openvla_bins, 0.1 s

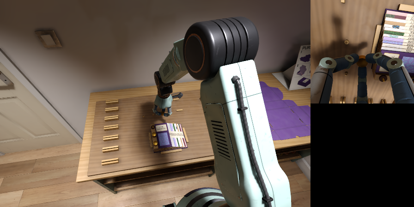R 43 50 809, 1 63 78, -24 76 -61, 17, tips 0 -16 146, 13 8 146, -15 9 146. Base. Head -9 52. Camera 765, 0 -62 -78

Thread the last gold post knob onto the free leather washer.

119 136 118 127 118 117 3 128 128 128 128 128 128 128 128 128 128 128 128 128 128
